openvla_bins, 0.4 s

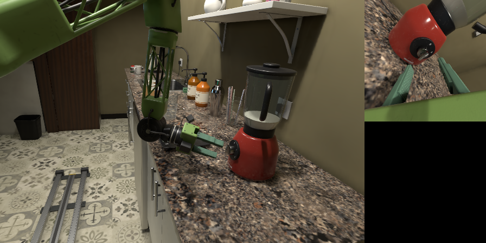R 124 98 736, 94 33 -3, 20 -64 -74, 60. Base. Camera 441, 6 -93 -37

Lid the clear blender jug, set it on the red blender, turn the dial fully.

131 128 129 128 128 127 147 128 128 128
